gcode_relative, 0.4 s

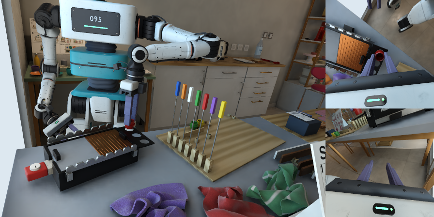R 298 -33 676, 42 82 -39, 71 -56 -43, 50. L 379 186 863, 4 -5 -100, -93 37 -5, 34. Base. Camera 1137 244 1241, -92 8 -38, 4 99 11

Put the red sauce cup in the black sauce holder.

T2 G91 G1 X0.2 Y-0.1 Z-8.1 A0.0 B0.0 C0.0 S30.3
